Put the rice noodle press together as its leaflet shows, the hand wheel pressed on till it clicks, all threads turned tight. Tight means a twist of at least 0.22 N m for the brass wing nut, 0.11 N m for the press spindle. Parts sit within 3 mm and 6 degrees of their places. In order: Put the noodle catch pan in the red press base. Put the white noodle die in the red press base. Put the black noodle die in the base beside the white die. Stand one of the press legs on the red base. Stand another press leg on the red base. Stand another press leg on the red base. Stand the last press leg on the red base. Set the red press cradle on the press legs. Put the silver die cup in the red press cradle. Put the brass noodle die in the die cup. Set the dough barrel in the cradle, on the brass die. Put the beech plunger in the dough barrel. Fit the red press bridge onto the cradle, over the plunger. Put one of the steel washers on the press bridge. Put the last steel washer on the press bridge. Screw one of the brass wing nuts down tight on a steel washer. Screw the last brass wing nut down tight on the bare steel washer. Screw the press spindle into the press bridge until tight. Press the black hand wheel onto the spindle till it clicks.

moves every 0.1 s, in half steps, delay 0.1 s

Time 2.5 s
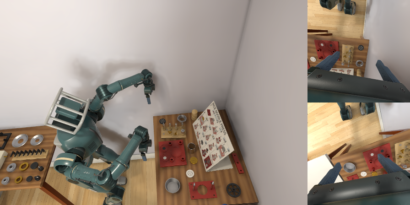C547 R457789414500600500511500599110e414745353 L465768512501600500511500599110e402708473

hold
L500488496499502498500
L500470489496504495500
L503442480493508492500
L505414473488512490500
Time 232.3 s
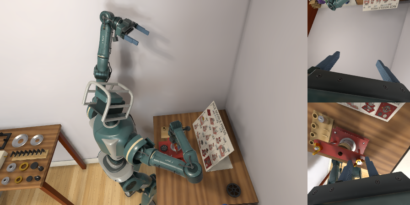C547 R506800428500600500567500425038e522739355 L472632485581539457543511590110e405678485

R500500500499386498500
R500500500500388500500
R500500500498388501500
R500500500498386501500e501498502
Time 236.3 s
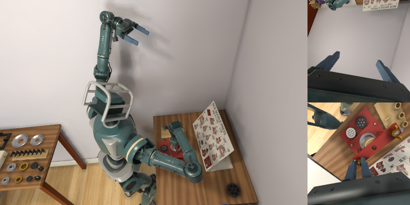C547 R506800428500600500553500585015e523739356 L472632485581539457543511590110e405678485

R500500500502614499500e499496496
R501500502502614499500
R501500502502612499500
R500500500500614500500
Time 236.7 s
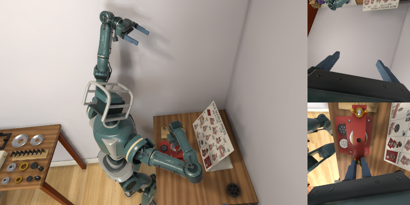C547 R506800428500600500596500527015e523739355 L472632486581539457542511590110e405677485

R500500500500614500500e500494500
R500500500503614501500
R501500502502614499500
R501500502500614500500
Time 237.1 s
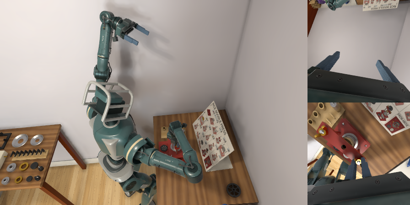C547 R506800428500600500579500439015e522739355 L472632486581539457542511590110e405677484

R500500500501614502500e498494501
R500500500502614499500
R500500500502614499500
R500500500500614500500
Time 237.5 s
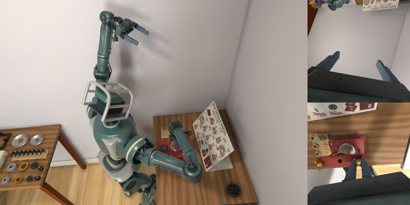C547 R506800428500600500509500400015e522738355 L472632485581539457542511590110e405677484

R501500502501614502500e500496500
R500500500503614501500
R500500500502614499500
R500500500500588500500
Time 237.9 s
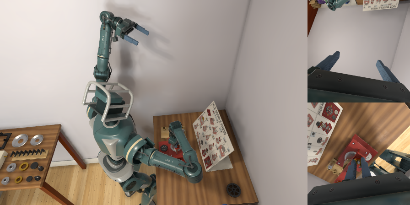C547 R506800428500600501432500427015e522738355 L472632485581539457543511590110e405677485

R500500500500544500500
hold
R500500500500502500500
hold
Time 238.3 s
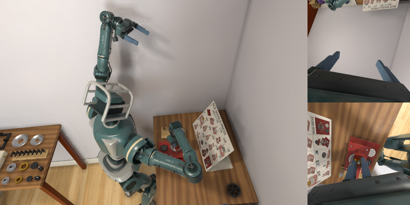C547 R506800428500600500413500450015e522739355 L472632485581539457543511590110e405677485

hold
R500500500500500500523
hold
hold
hold
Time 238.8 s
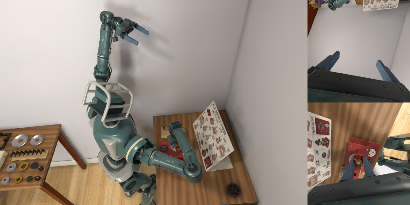C547 R506800428500600500413500450031e522739355 L472632485581539457542511590110e405677485

hold
hold
R500500500500476500500e498490501
R500500500500434500500
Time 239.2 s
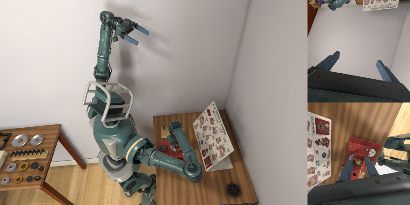C547 R506800428500600500414500449038e522739355 L472632485581539457542511590110e405677485

R501500502500404500500
R500500500498394501500
R500500500497394499500
R500500500499394498500
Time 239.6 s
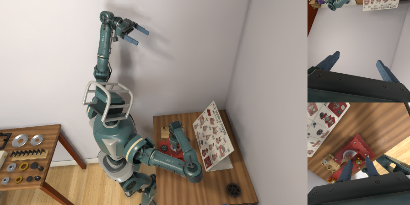C547 R506800428500600500466500406038e522738355 L472632485581539457542511590110e405677485

R500500500500392500500e499496496
R500500500500392500500
R500500500500392500500
R500500500500392500500
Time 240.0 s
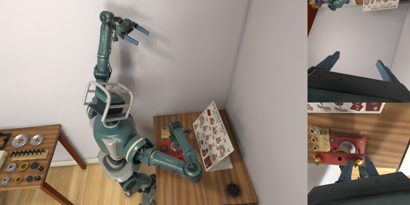C547 R506800428500600500533500406038e522738355 L472632485581539457543511590110e405677484

R500500500500394500500
R500500500499394498500e500498500
R500500500499392498500
R500500500500392500500
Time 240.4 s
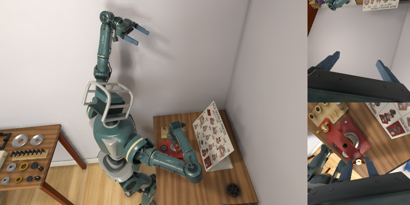C547 R506800428500600500594500466038e523739355 L472632485581539457543511590110e405678485

R500500500498394501500
R500500500498394501500e501500504
R500500500500416500500
R500500500500456500500
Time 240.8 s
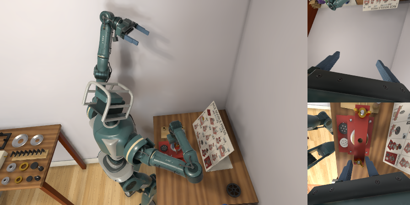C547 R506800428500600500595500533038e523740355 L472632485581539457542511590110e405678485

hold
hold
R500500500500502500462
hold
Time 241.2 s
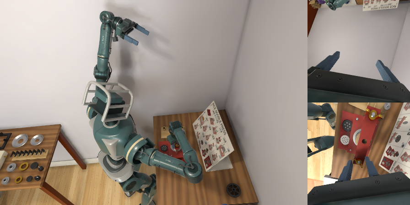C547 R506800428500600500586500550038e523740355 L472632486581539457543511590110e405678485

hold
hold
hold
hold
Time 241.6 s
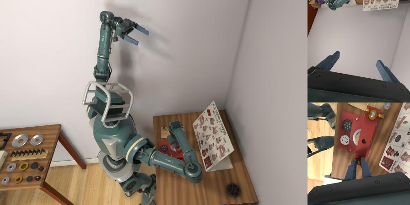C547 R506800428500600500587500550015e523740355 L472632485581539457543511590110e405678485

R500500500500520500500
R500500500500556500500
R500500500500582500500e500494500
R500500500502592499500
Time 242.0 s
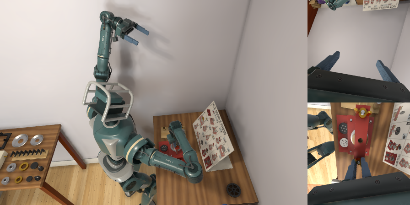C547 R506800428500600500597500526015e523740355 L472632485581539457542511590110e405678485

R500500500502594499500
R500500500500594500500
R500500500500574500500e500496500
R503500501500538500500
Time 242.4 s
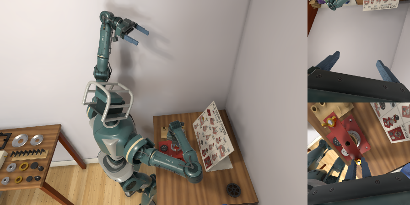C547 R506800428500600500592500462015e523739355 L472632485581539457542511590110e405677484

hold
hold
R502500499502504499500
hold
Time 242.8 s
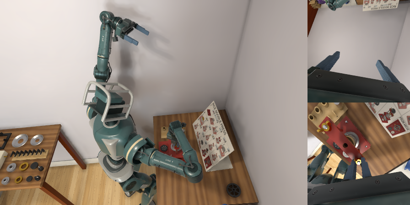C547 R506800428500600500589500454015e523739356 L472632485581539457543511590110e405678485

hold
hold
R501500502500504500521
hold
R500500500
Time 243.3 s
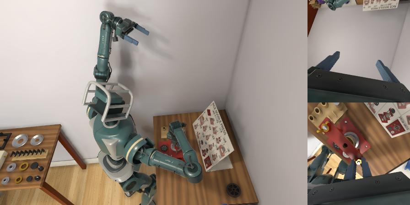C547 R506800429500600500588500453021e523739355 L472632485581539457543511590110e405678485

hold
hold
hold
R500490500
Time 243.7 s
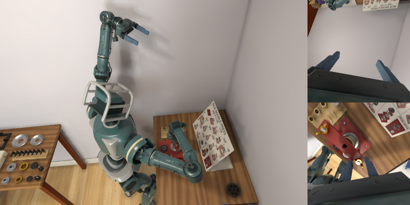C547 R506800428500600500588500452036e523739355 L472632485581539457543511590110e405678485

R500472500
R502454510500494500500
R506440528500484500500
R516448554500474500506e515454552
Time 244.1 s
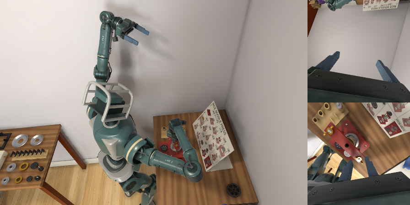C547 R507793430500600500589500455036e522737356 L472632485581539457543511590110e405678485

R523472579500466500500
R527492595500464500500
R526500599500462500500
R528502598500462500500
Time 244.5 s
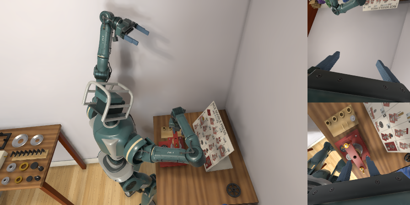C547 R512788447500600500597500478042e527729371 L472632486581539457542511590110e405677484

R528506596500462500500
R525524585502462499500
R519552568502462499500e506514566
R515576552502462499500
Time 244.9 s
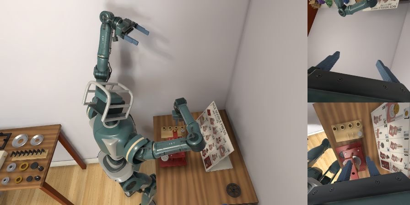C547 R517791466499600500600501506042e530728390 L472632486581539457542511590110e405677484

R514588544501462497500
R512594538499464498500
R512596538500464500500
R511592536502464499500
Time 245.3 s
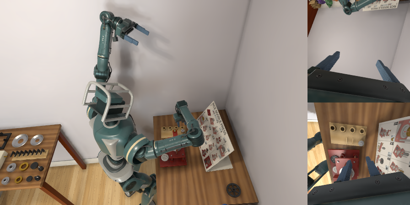C547 R520809475500600499595500532042e531735402 L472632485581539457542511590110e405678485

R511588534502464499500
R509572524500474500500
R505550513500488500500
R501528504
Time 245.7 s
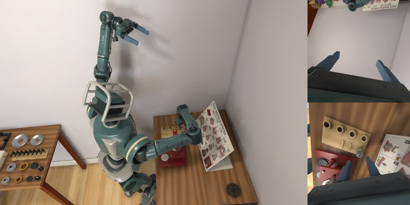C547 R522826481500600499585501552042e531745411 L472632486581539457542511590110e405678485

hold
R500502500
hold
hold
R499514503e498500507
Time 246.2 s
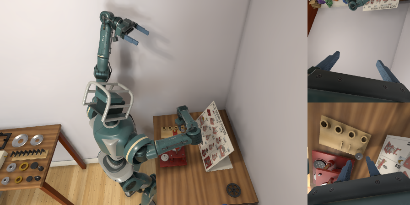C547 R522828482500600500585500552042e531747412 L472632485581539457543511590110e405678485

R500530504
R500548504
R501556502
R500546500
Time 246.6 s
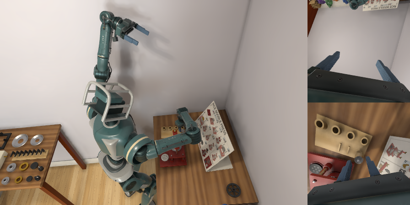C547 R522836482500600500585500552042e530749414 L472632486581539457542511590110e405678485

R500530500
R500516500
R500510500
hold
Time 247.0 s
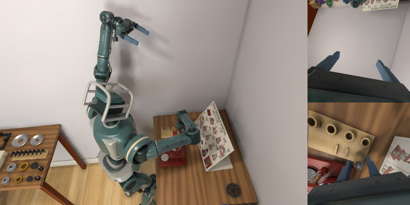C547 R522841482500600500585500552042e530753415 L472632485581539457542511590110e405678485

hold
R500500500500500500460
R500500500500500500460
R500500500500500500462
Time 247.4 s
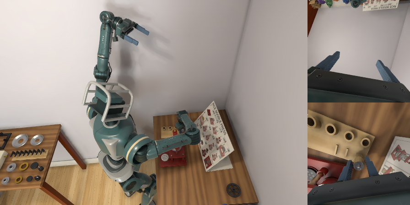C547 R522842482500600500585500552034e530753415 L472632485581539457543511590110e405678485

hold
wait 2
R500496500
R500480500
R499456498500498500500
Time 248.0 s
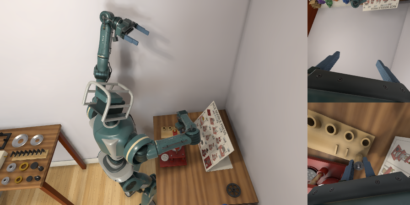C547 R522842482500600500585500552027e530753415 L472632485581539457543511590110e405678485

R498428494500494500500
R496406489500486500500
R492400478500476500500
R486404467500466500500e504446458
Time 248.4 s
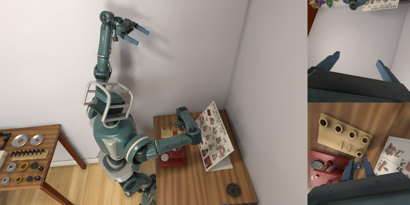C547 R521828481500600500583500556027e531746411 L472632486581539457543511590110e405678485

R484408463500462500500e501450457
R488410462498460501500e500456453
R498420456498460501500e499466447
R509430450498460501500
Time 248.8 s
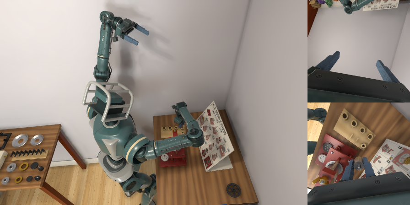C547 R519808474500600501565499576027e531736401 L472632485581539457543511590110e405678485

R525446442498462501500
R533458434500462500500
R518470434500462500500
R491474435500460500500
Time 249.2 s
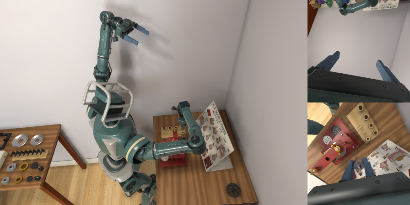C547 R523796462500600501541499591027e531733387 L472632486581539457543511590110e405677484

R457476441497460499500
R433480446497462499500
R426486451498464501500e490494467
R435494458500468500500e491494471
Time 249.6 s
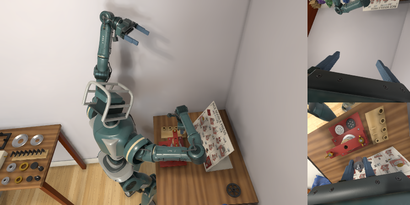C547 R517791450500600500516500599027e529733375 L472632485581539457543511590110e405677484

R458506473500480500500
R479516489
R493514498
hold
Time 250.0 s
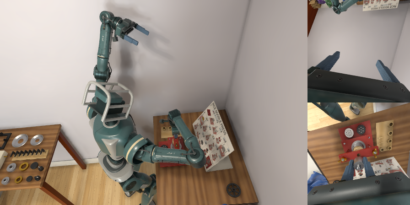C547 R506792443501600501497499600027e528733371 L472632485581539457543511590110e405677484

hold
hold
R500506500499500503500
R498514501
